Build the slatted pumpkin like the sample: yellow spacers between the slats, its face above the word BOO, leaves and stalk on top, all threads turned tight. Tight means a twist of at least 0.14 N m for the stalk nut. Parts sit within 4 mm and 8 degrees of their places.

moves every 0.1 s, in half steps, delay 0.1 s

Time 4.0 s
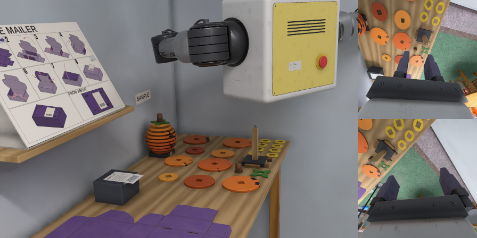C514 R613568676500600500581500558094e688503648 L560558658504599510594500466036e489522611

hold
R500508500e500508500 L500508500e500508500
R500524500e500524500 L500524500e500524500
R500540500e500540500 L500540500e500540500
R500548500e500548500 L500548500e500548500
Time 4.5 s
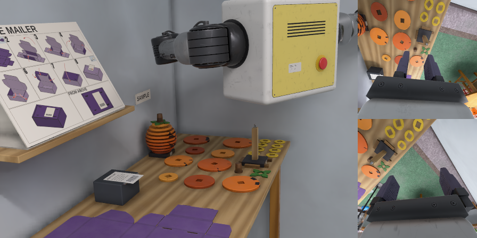C514 R613571676500600500581500558094e688505648 L560560658504599510594500465036e489524611

R500548500e500548500 L500548500e500548500
R500538500e500540500 L500540500e500540500
R500522500e500524500 L500522500e500524500
hold
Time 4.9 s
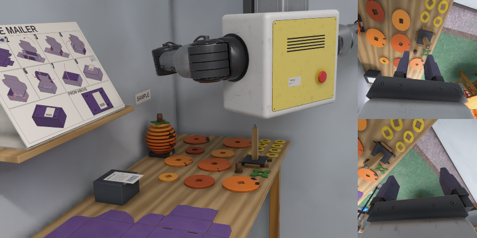C514 R613580676500600500582500558094e688515648 L560570658504599510594500465036e489534611

hold
hold
hold
R493520495500486500470
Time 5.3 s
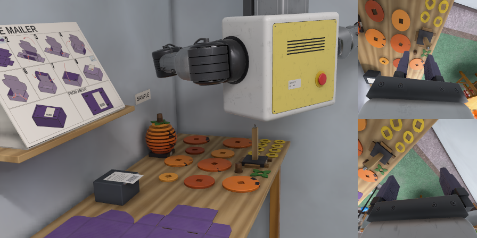C514 R613581676500600500582500558094e688516648 L560570658504599510594500465036e489535611

R485542492500468500500
R470574486500444500500
R461596483500426500500
R457614477500416500500
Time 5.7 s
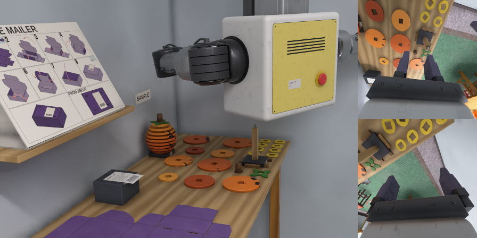C514 R609592674500600500562500579091e687528650 L560570658504599510594500465036e489535611

R455618478500412500500
R455620478500408500500
R455616478500408500500
R457612479502412500500
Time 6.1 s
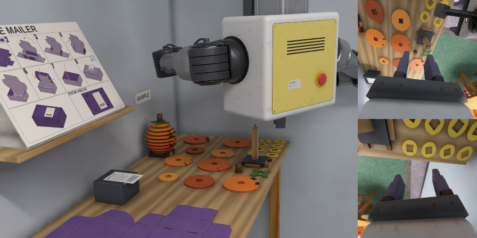C514 R600616669500600499502501600064e680558651 L560570658504599510594500465036e489535611

R459604481502420500500
R472582486500444500500
R487556492500470502500
R498528498
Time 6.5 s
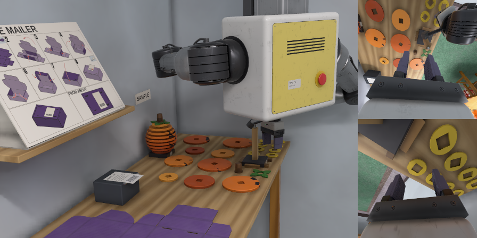C514 R592636666500600500455500590064e671574649 L560570658503599510594500465036e489535611

R500510500500498500500
hold
hold
hold
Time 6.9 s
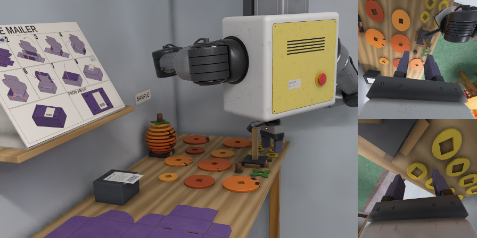C514 R592638666500600500453500588064e670576649 L560570658504599510594500465036e489535611

R502500500
hold
hold
R502514500
R502528500
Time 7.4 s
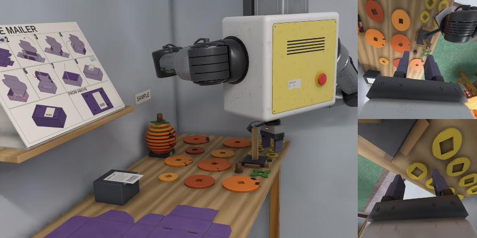C514 R592638666500600500453500588064e671575648 L560570658504599510594500465036e489535611

R502534498
R500530500
R500518500
hold
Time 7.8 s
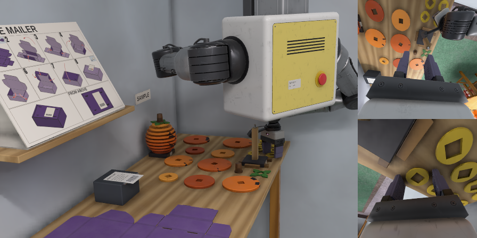C514 R593645666500600500453500588064e670578647 L560570658504599510594500465036e489535611

hold
R500500500500500500483
hold
hold
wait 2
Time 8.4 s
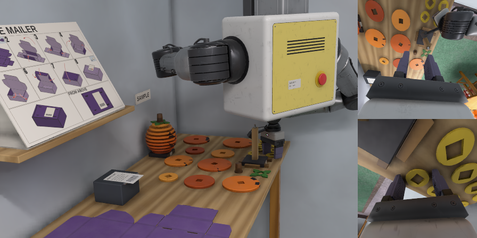C514 R593645666500600500453500588059e670578647 L560570658504599510594500465036e489535611

hold
hold
R500500500500500500495
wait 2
R498482500 L498500496
R492462503 L495500493
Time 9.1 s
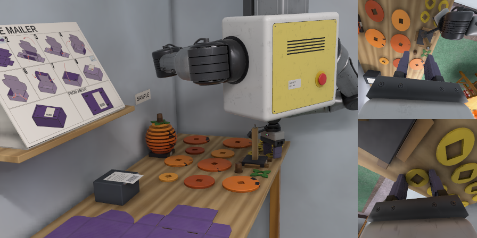C514 R593645666500600500453500588051e670578647 L560570658504599510594500465036e489535611

R467456512500496500500 L491500491
R438462520500492500500 L486500488
R405470529500490500500 L482500482
R387476533500490500500 L481500478
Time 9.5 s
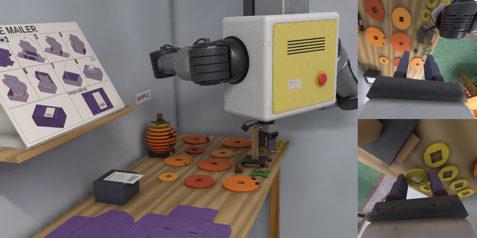C514 R584637668500600500450500587051e665579650 L558570656504599510594500466036e487535610

R380478536500488500500 L479500477
R380478538500488500500 L477500475
R380476538500488502500 L474500473
R378476536502486502500 L476500473
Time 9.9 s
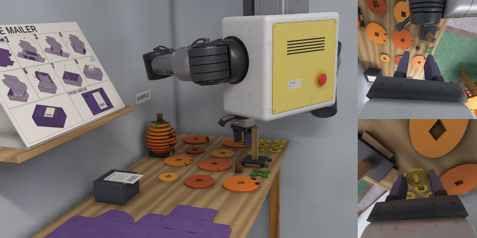C514 R560632676500600499443501582051e642588657 L553570651504599510594500465036e481536608

R380476536502486500500 L477500475
R380478538500488500500 L481500478
R380476538500488500500 L484500482
R382478536502488502500 L488500485
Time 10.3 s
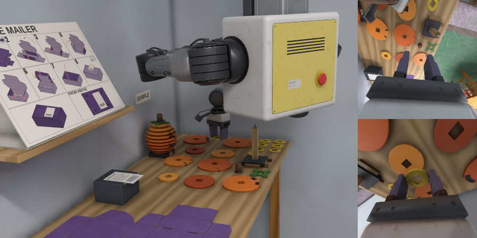C514 R534627684500600499436501577051e616588662 L549570646504599510594500465036e475537605

R394480534502490502500 L491500491
R411484528500490500500 L495500493
R440496520
R469508510
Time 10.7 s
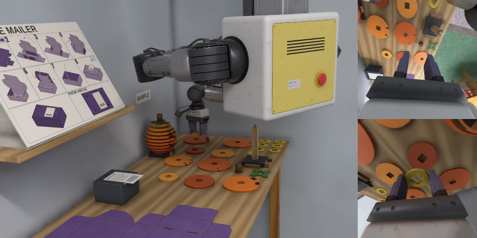C514 R514623690500600499430501571051e593581664 L547570644504599510594500465036e473537604

R490512503502500502500
hold
hold
hold
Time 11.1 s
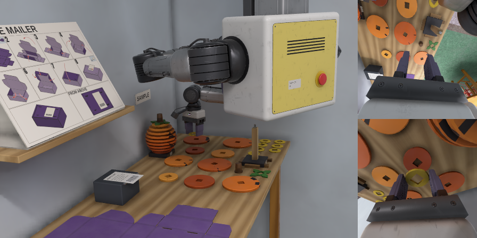C514 R511625691500600500430499571051e588580663 L547570644504599510594500465036e473537604

hold
hold
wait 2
R500516500
R500538502
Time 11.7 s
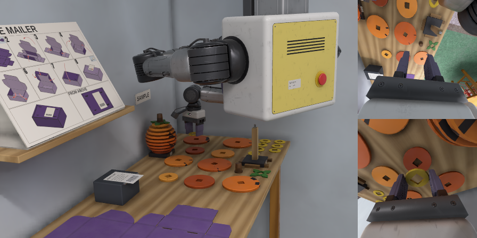C514 R511625691500600500430499571051e588580663 L547570644504599510594500465036e473537604

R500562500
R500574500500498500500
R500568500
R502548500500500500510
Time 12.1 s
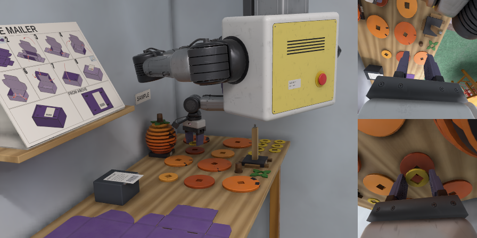C514 R511638691500600500429500571051e587583660 L547570644504599510594500465036e473537604

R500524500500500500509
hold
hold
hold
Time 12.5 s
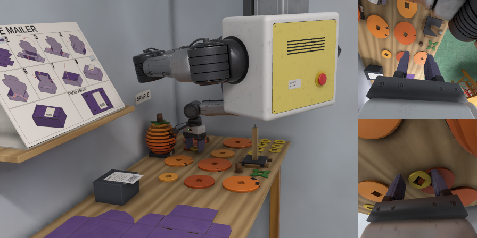C514 R511642691500600500429500571061e585585659 L547570644504599510594500465036e473537604

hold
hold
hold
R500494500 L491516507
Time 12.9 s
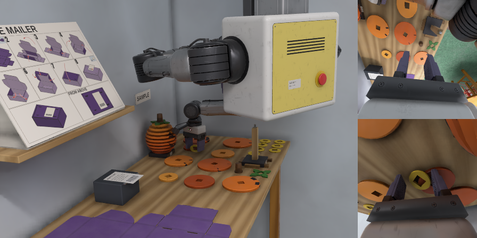C514 R511642691500600500429500571060e585585659 L547570644504599510594500465036e473537604

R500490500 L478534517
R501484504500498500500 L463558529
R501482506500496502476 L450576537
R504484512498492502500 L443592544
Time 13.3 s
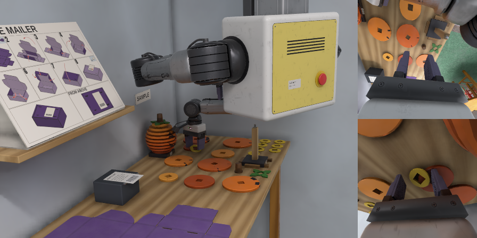C514 R511640691500600500429500570060e586584659 L542579648504599510594500465036e471540602

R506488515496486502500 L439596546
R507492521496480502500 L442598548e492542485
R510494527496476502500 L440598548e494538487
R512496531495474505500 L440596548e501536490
